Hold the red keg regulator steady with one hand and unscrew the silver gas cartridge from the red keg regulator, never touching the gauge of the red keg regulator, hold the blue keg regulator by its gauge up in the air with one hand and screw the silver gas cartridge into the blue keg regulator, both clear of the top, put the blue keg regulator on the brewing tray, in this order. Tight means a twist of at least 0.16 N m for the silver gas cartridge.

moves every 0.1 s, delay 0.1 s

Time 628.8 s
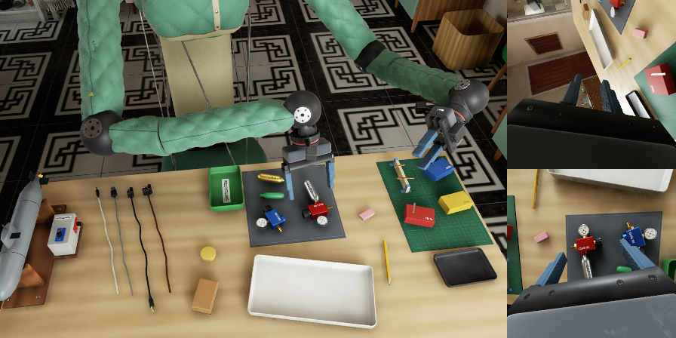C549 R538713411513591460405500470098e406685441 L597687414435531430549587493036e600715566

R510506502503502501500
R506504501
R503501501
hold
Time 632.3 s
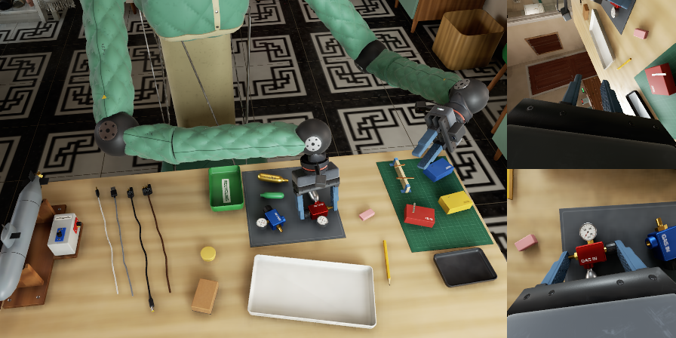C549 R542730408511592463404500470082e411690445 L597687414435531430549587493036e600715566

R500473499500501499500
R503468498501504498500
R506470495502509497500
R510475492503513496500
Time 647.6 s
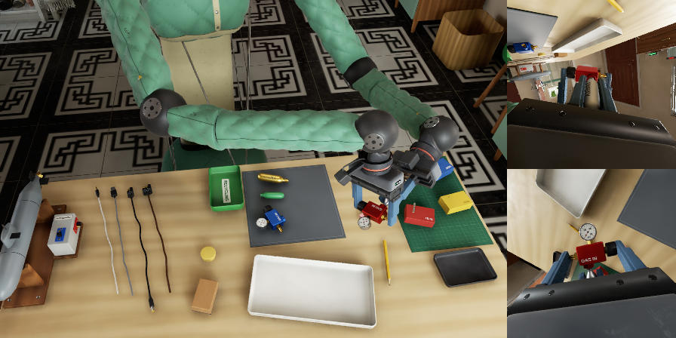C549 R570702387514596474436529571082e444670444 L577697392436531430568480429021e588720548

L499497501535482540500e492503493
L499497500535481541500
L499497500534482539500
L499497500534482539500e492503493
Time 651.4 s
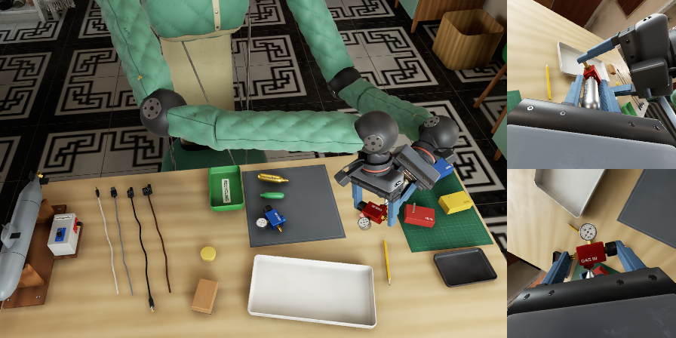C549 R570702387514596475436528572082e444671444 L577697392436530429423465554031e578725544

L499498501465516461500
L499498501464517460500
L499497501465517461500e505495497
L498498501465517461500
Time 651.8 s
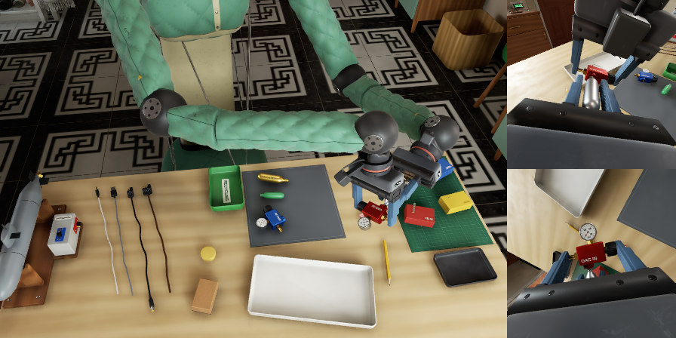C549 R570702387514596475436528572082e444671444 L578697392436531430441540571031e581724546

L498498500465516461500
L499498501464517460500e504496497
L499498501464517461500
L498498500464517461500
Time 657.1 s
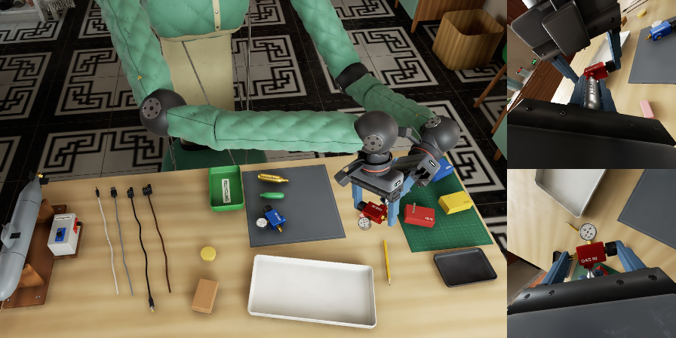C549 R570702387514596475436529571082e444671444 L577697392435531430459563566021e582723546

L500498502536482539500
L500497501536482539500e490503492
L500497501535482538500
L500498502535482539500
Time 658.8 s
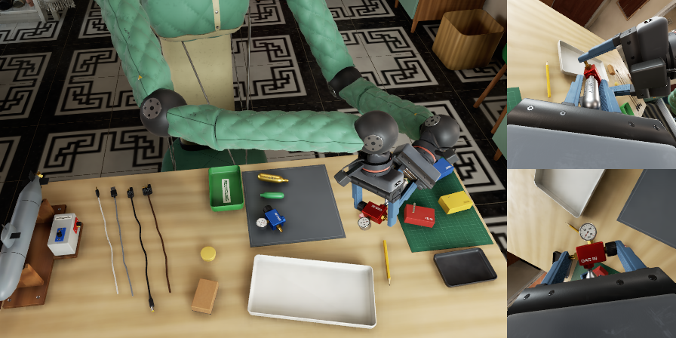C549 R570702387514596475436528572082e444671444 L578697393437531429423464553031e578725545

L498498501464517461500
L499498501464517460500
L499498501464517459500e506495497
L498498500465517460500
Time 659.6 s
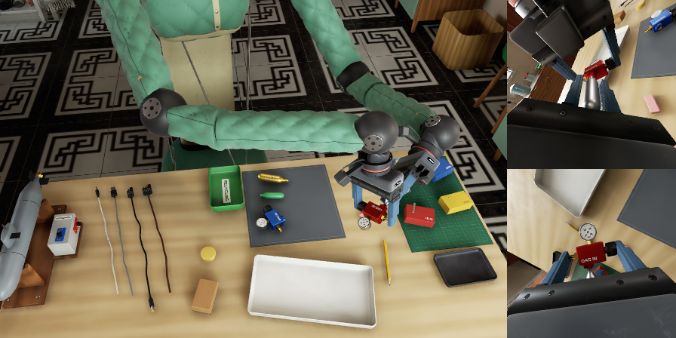C549 R570702387514596475436528572082e444671444 L577697393436531429496590543031e584723547

L499498501465517461500e503497496
L499498501464517460500
L499498500464517461500
L499498500465517461500
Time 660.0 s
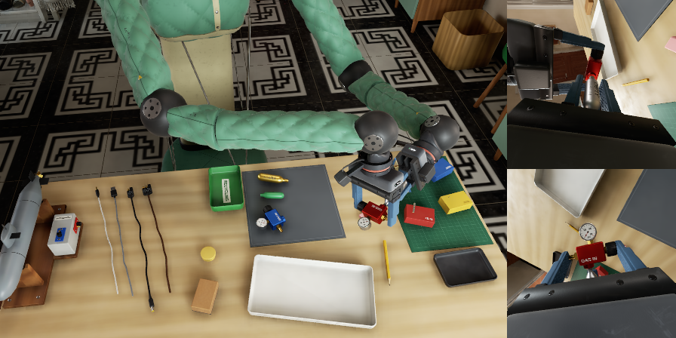C549 R570702387514596475436528572082e444671444 L577697392436531429554584488031e586721548

L499498501464517460500e501497495
L498498501464517460500
L498498501464517461500
L499498500464517461500e501497495
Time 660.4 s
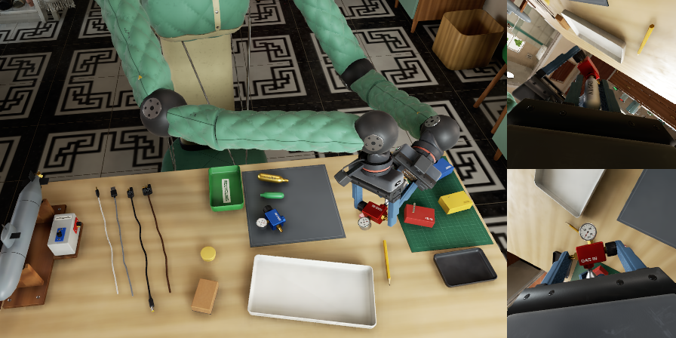C549 R570702387514596475436528572082e444671444 L577697392436531429577524441031e588720549

L499498501464517460500
L498498501464517460500e500498494
L499498501464517460500
L499498500465517461500
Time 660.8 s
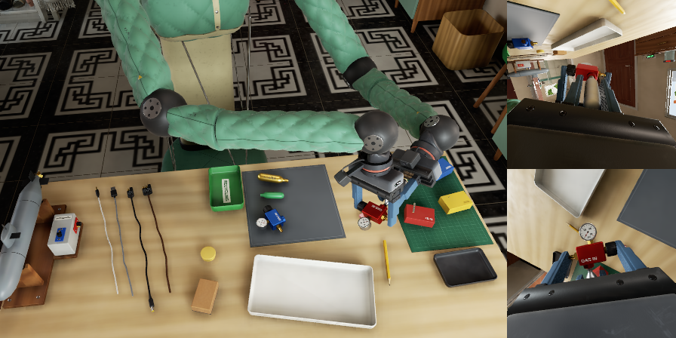C549 R570702387514596475436528572082e444671444 L577697392436531429551448431031e589720549

L499498500465517461500e500498494
L498498501465517461500
L498498501465517461500
L499498501465517461500e500498494
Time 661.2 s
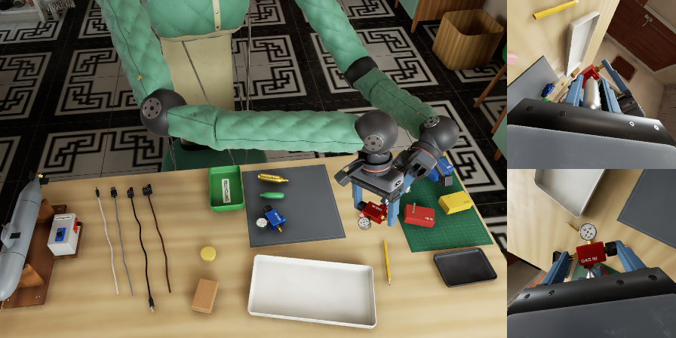C549 R570702387514596475436528572082e444671444 L577697392436531429493406465031e590719550

L499498501468515465500
L499498500481509479500
hold
hold
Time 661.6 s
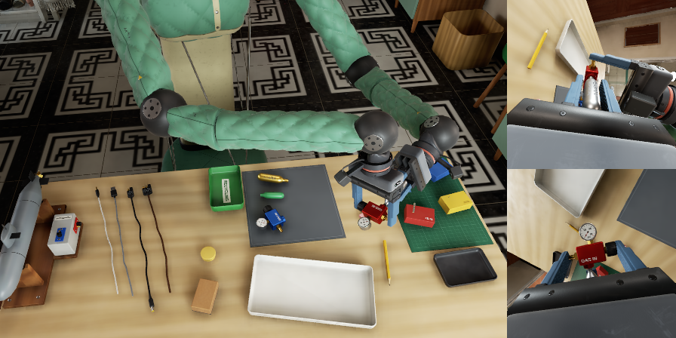C549 R570702387514596475436528572082e444671444 L577697392436531429453412504031e590719549

L498498501500500500469
hold
hold
L499498501
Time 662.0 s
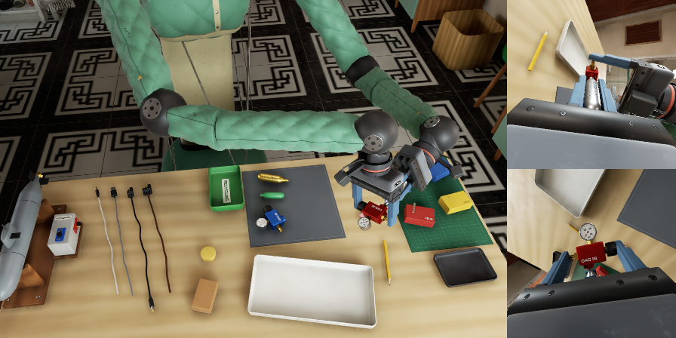C549 R570702387514596475436528572082e444671444 L577697392436531429453412504021e590719549

L499498501501500501500
L499498501510495512500
L499498501524488527500e495501494
L499498501533484536500
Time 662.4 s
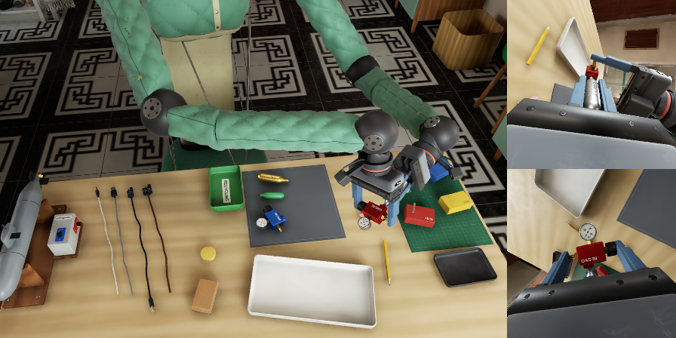C549 R570702387514596474436528572082e444671444 L577697392436531429471406485021e590719549

L498498501535483539500
L498498501536483540500e494502493
L499498501535483540500
L499497501535483540500
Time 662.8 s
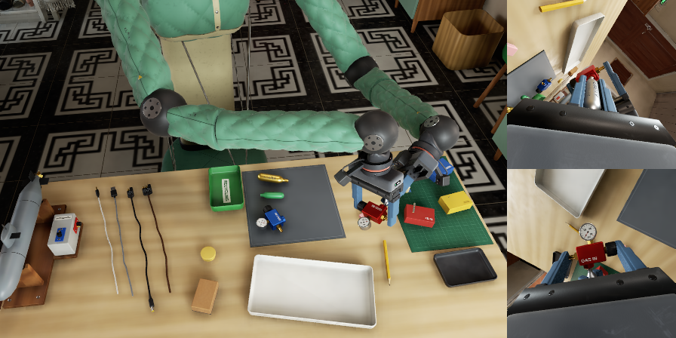C549 R570702387514596474436528572082e444670444 L577697392436531430532428439021e589719549

L499497501535483540500e494502493
L499497501534483539500
L498498501535482540500
L499497501535482540500e492503493
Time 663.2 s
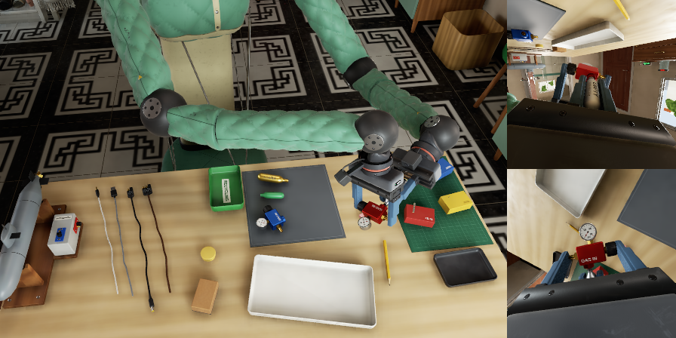C549 R570702387514596474436529571082e444670444 L577697392436532430573495432021e589720549

L499497501535482540500
L499497500534482540500
L499497500535482540500e492503493
L499497500535482540500
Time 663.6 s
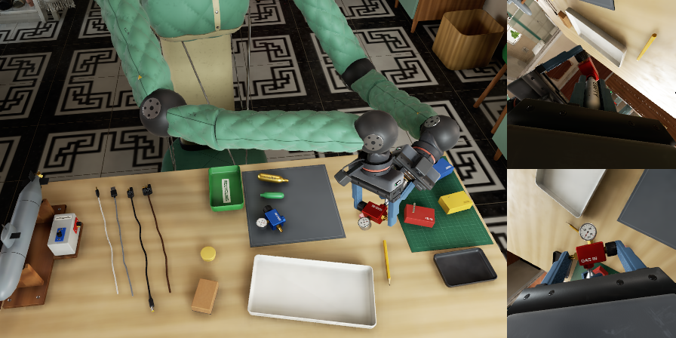C549 R570702387514596474436529571082e444670444 L577697392436531430567567468021e587721548

L499497500534482539500
L499498500535481539500e491503493
L500498501535482539500
L499498500535481540500
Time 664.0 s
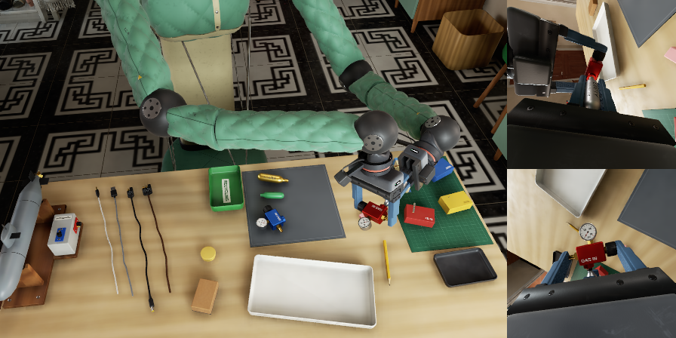C549 R570702387514596474436529571082e444671444 L577697392435531430519595525021e584722547

L499498500535482539500e491504493
L499498500536481539500
L500498500536482539500
L500498501535482539500e491503492
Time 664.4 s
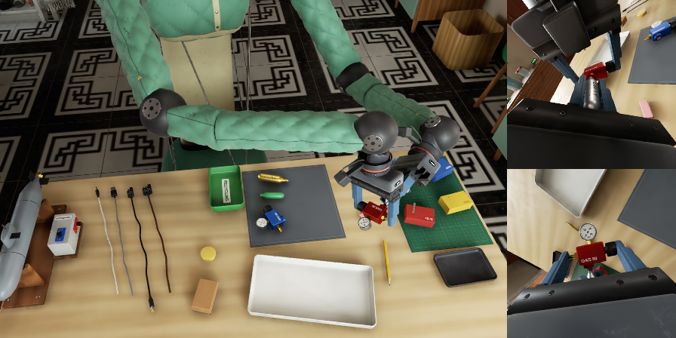C549 R570702387514596475436529571082e444671444 L577697392435531430459563566021e582723546

L500498501535482539500
L500498501536482539500e490503492
R498497501 L500497502536482538500
L500497502535482538500
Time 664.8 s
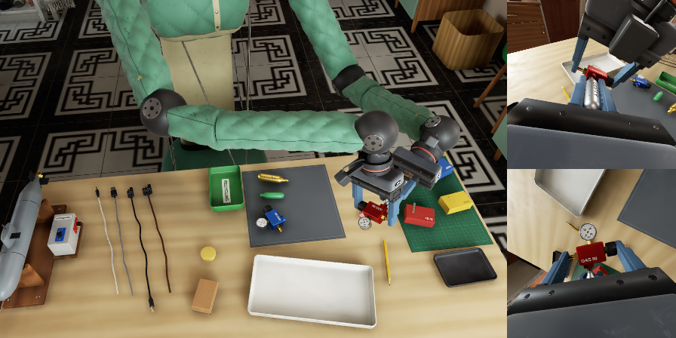C549 R570702387514596475436528572082e444671444 L577697392436531430425491565021e579725545

L501498502535483539500e491503492
L501498502525488528500
L500498502511494512500
L500497502503498503500
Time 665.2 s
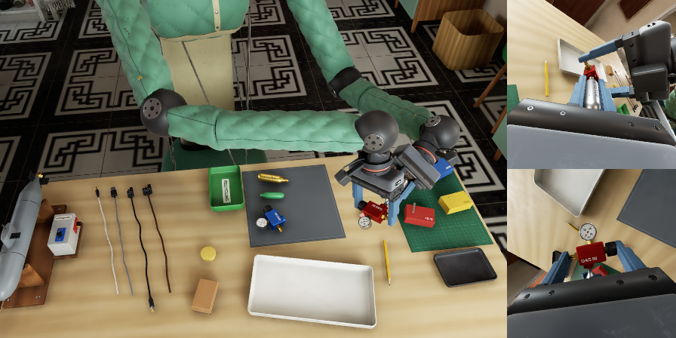C549 R570702387514596475436528572082e445671444 L577697393436531429429442540021e577726544

hold
hold
L499498501500500500500
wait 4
L499498501500500500500
hold
hold
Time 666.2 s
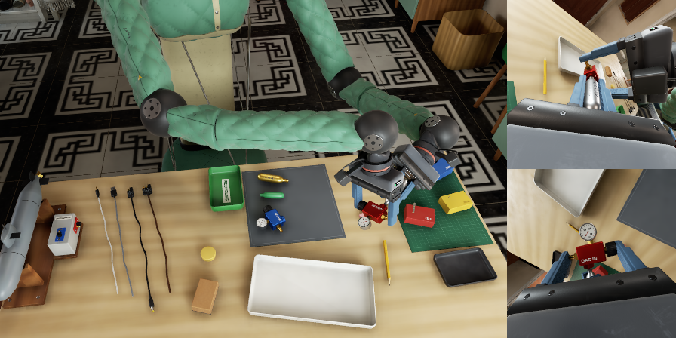C549 R570702387514596475436528572082e444671444 L577697392436530430429440538021e576726543

hold
L499498501500500499510
hold
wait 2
L499498502494502494500
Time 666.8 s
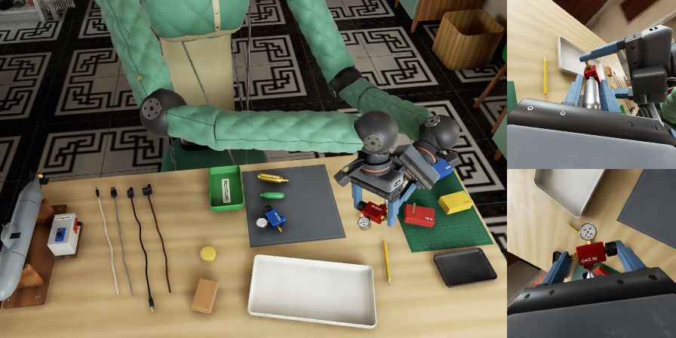C549 R570702387514596475436528572082e444671444 L577697392436531430429441538031e577726543

L499498502483508482500
L500498502474513471500
L500497501468515465500e506495497
L500498501466516463500
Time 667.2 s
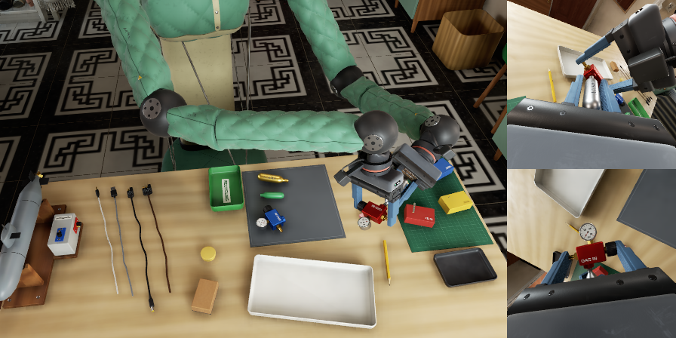C549 R570702387514596475436528572082e444671444 L578697393436531430423477560031e579725545

L499498501465517461500
L499498501465516461500e505496497
L498498500463517460500
L498498500463517460500
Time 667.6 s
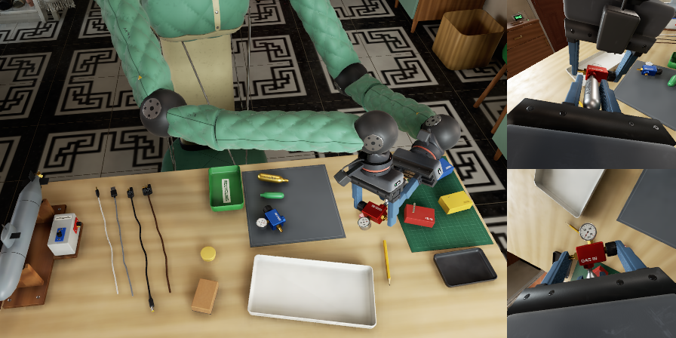C549 R570702387514596475436528572082e444671444 L578697393436530429448551569031e582724546

L499497501464517460500e504495496
L499498501465517460500
L498498501465517461500
L499498501465517461500e503497496
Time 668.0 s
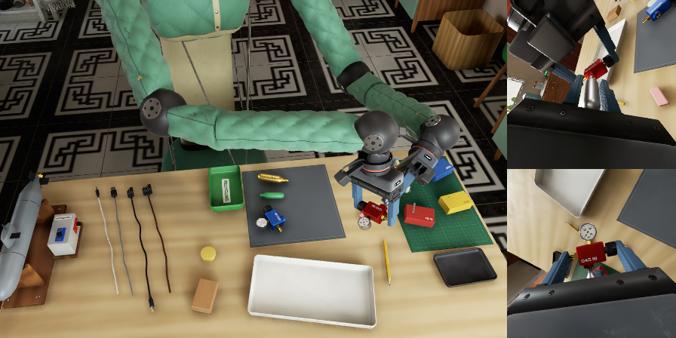C549 R570702387514596475436528572082e444671444 L578697393436531430508594534031e585722547

L499498501464517461500
L499498500464517460500
L499498500464517461500e502497496
L499498501464517460500
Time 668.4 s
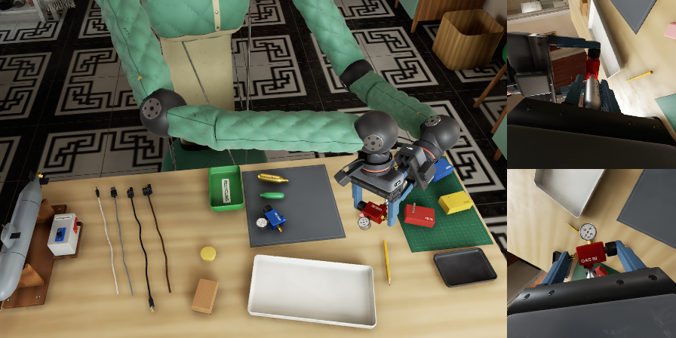C549 R570702387514596475436528572082e444671444 L578697392436531430561576478031e587721548

L498499501465517461500
L498498501464517461500e500498495
L498498501463517460500
L499498500464517461500
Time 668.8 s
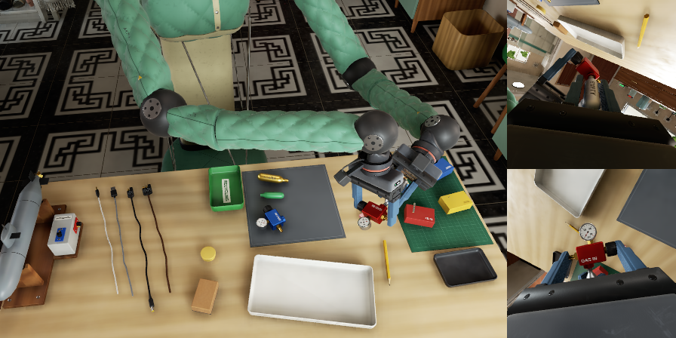C549 R570702387514596475436528572082e444671444 L577697393436531429576510436031e588721549

L499498500464517460500e501497494
L499498501465517461500
L498498501464517460500
L499498501465517461500e500498494
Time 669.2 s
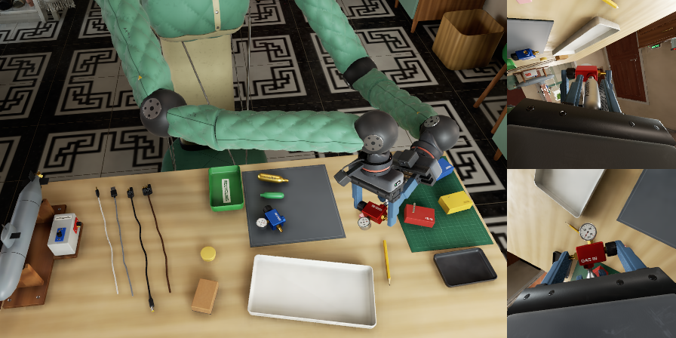C549 R570702387514596475436528572082e444671444 L577697392436531429542438434031e590719549

L499498501464517460500
L499498500464517460500
L499498500464517460500e500498494
L498498501466517462500
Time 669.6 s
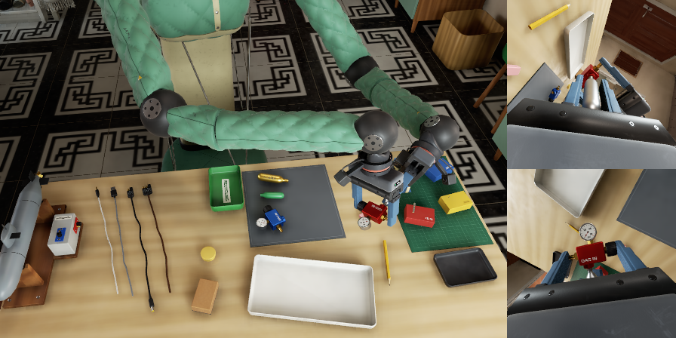C549 R570702387514596475436528572082e444671444 L577697392436531429482405475031e590719550

L498498501477511474500
L499498501491504490500
hold
hold
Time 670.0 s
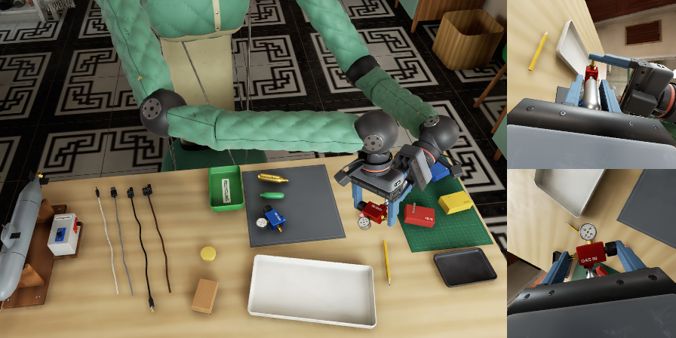C549 R570702387514596475436528572082e444671444 L577697392436531429453412505031e591719550

L499498501500500500469
hold
hold
hold
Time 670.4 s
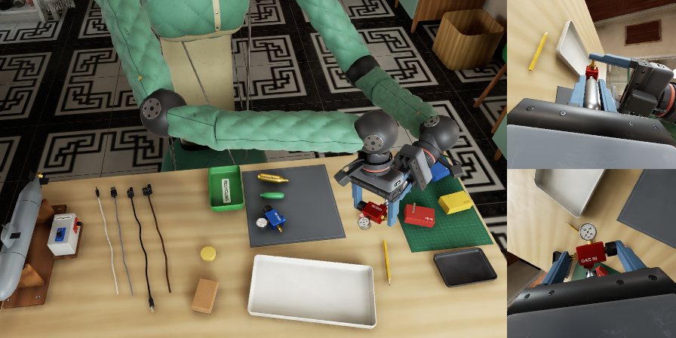C549 R570702387514596475436528572082e444671444 L577697392436531429453412505021e591719550

L499498500502499502500
L499498500513494514500
L499498501526487529500e494501493
L499497501534483538500
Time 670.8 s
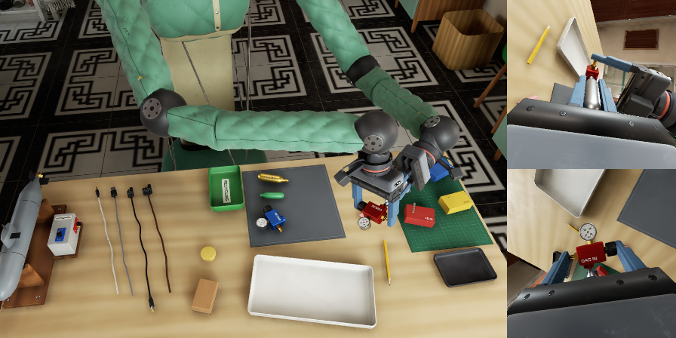C549 R570702387514596475436528572082e444671444 L577697392436531429473405483021e590719550

L498497501535483539500
R499498501500500500500 L499498501535483539500e495502492
R499498501 L499498500535483540500
L499498500535483540500
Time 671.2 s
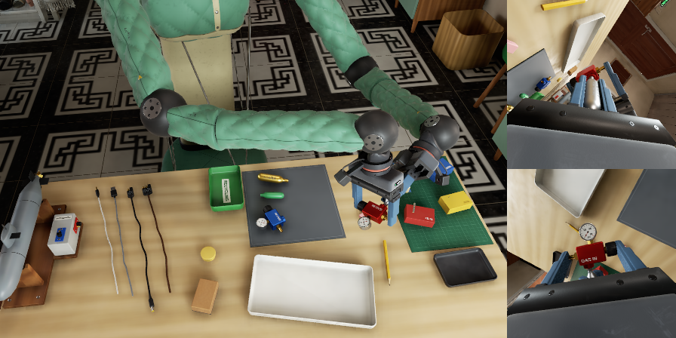C549 R570702387514596474436528572082e444671444 L577697392436531430534430438021e589720549

L499497501535483539500e494501493
L499497501536482540500
L498497501535482540500
L499498500535482540500e493502493
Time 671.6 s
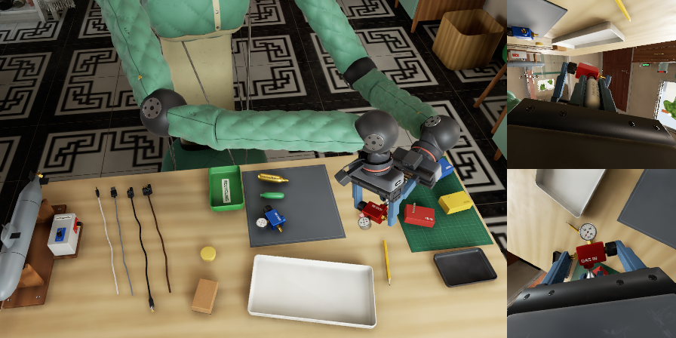C549 R570702387514596474436528571082e444670444 L577697392436531430573498432021e589720549

L499498500536482540500
L499497500535482539500e493503493
L499497500535481540500
L499497500535482539500
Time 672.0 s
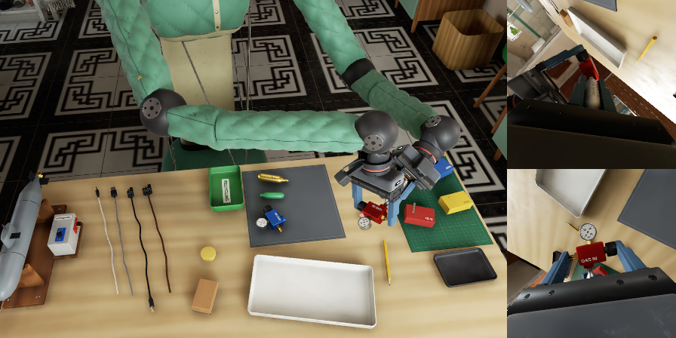C549 R570702387514596474436529571082e444671444 L577697392435531430566569470021e587721548

L499497500535482539500e492503493
L499498500535481539500
L499498500535482538500
L499498500536482539500e492502492
